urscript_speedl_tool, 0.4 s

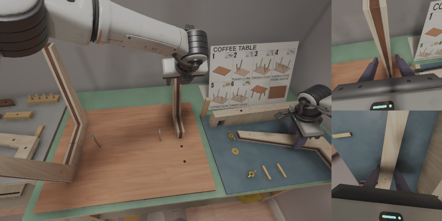R 536 567 316, 34 94 -5, 12 1 99, 47. L 46 380 471, -6 82 58, 99 0 11, 62. Base. Head 0 50. Camera 596, 0 76 65, 100 0 0

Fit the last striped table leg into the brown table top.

speedl(in_tool([0.000, 0.000, 0.000, 0.00, 0.00, 0.00]), a=5) # right
rq_move(181) # right
speedl(in_tool([0.010, -0.055, -0.133, 0.00, 0.00, 0.00]), a=5) # left
rq_move(132) # left
set_base([0.000, 0.000, 0.000])
set_head([0.00, 0.00])
